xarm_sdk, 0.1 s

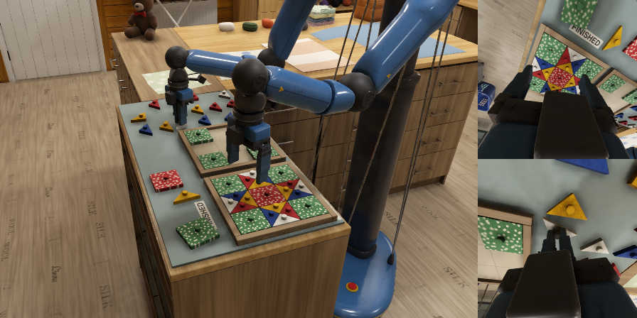R 490 -401 917, 0 0 -100, 10 -99 0, 12. L 632 118 1052, 0 0 -100, 0 -100 0, 94. Base. Camera 1186 752 1610, -54 -65 -54, -77 63 2
right.set_servo_cartesian([490.2, -401.4, 917.1, 179.8, 0.1, 5.9])
right.set_gripper_position(110)
left.set_servo_cartesian([631.7, 117.8, 1052.3, -179.9, 0.0, -0.1])
left.set_gripper_position(850)
base.move(0.0, 0.0, 0.0)

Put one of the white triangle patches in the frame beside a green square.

right.set_servo_cartesian([489.7, -398.7, 935.7, 179.8, 0.0, 5.9])
right.set_gripper_position(3)
left.set_servo_cartesian([631.8, 117.7, 1052.3, -179.9, 0.0, -0.1])
base.move(0.1, 0.0, 0.0)
